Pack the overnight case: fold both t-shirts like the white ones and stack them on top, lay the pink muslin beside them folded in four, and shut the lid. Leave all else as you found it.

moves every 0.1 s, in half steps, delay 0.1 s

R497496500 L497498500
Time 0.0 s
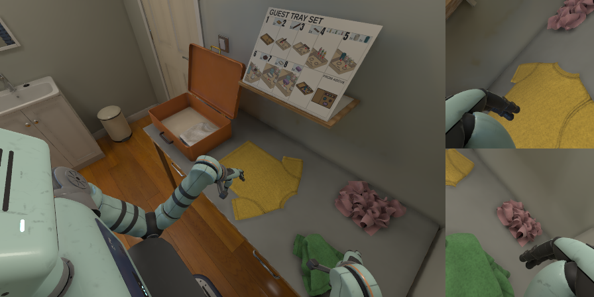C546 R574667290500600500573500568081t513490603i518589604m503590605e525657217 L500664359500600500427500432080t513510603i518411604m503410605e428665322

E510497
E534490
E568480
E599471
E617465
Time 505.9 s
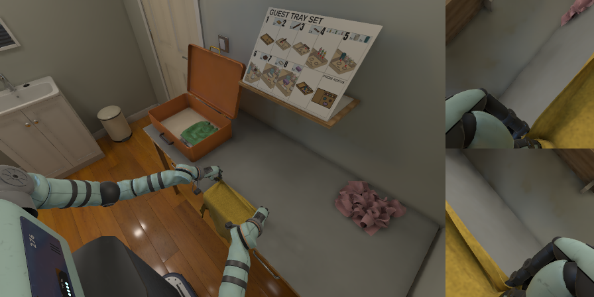C546 R528697344521594527558466574000t513530603i518539605m504537604e486655245 L484697394530594519421535451000t515470604i518457606m504461604e383659353

B545500500
B552500500
B557500499
B560500499
B561500500
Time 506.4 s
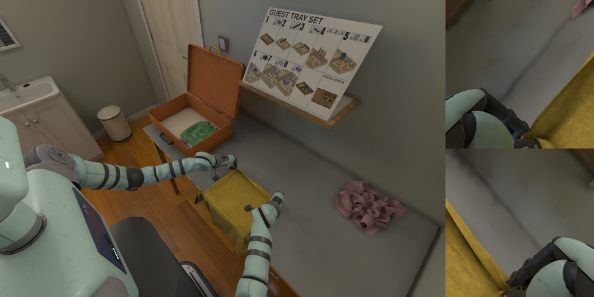C546 R551698364521594526559466574000t513530603i518539605m504537604e510655266 L507698414529594518420535451000t515470604i518457606m504461604e407659374

B560500500
B555500500
B550500500
B542500500
B533500500
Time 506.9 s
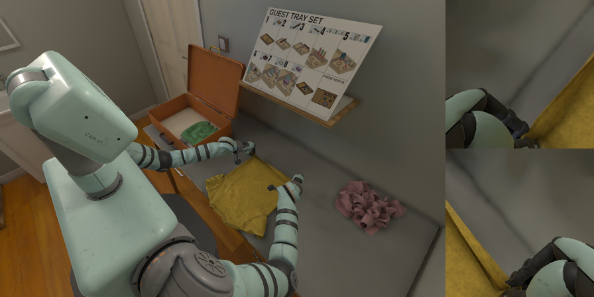C546 R574699384521594526559467574000t513530603i518539605m504537604e531655285 L530698434529594518420534450000t515470604i518457606m504461604e429659393

B523500500
B512500500
hold
hold
hold
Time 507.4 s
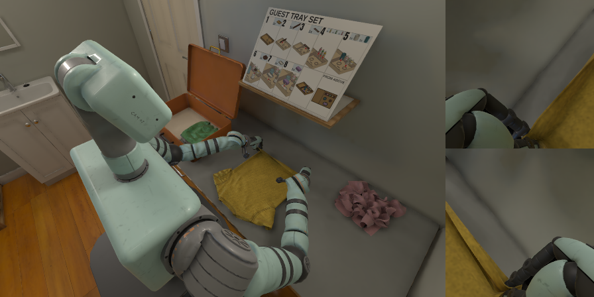C546 R580699390521594526558466574000t513530603i518539605m504537604e536655289 L536698440529594518420534450000t515470604i518457606m504461604e433659397

hold
hold
hold
hold
hold
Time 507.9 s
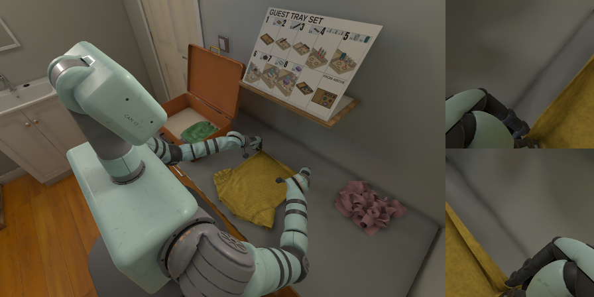C546 R580699389521594526558466574000t513530603i518539605m504537604e536655290 L536698440529594518420534451000t515470604i518457606m504461604e434659398

R500510500 L499510501
R506524505t505536479m501488492 L503526505t503462478i496528483
R510522507t504529486i497481489m501493495 L506524505t502469484i497522488m501507495
R509514505t501516496i499495497m500501499 L505514507t499484495i499508496m500499499
R504506501t500500501i500511502m500512501 L503506505499500501500t497500500i500494500m500490501
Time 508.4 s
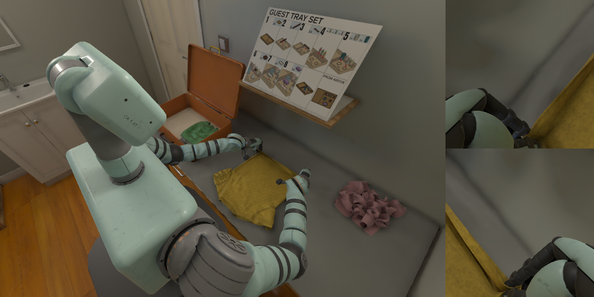C546 R581703390521594526558466574000t513530604i518539605m504537604e536654292 L536702441529594518420535450000t515469604i518457606m503461604e436658397

R503498500t500502501i500506500m500508501 L500500503t497498500i500497499m501494501
Rt500494501i499510499m501513500 L499498501t496505500i499493498m502490500
R501496499t500497500i499503499m500504500 Lt497503500i499497499m501496500
R503498500t500492500i500507500m500507500 L500496503t498509500i499491499m501493500
R503496500t500497500i500502501m500501500 L502496504t498506500i500497500m500498500
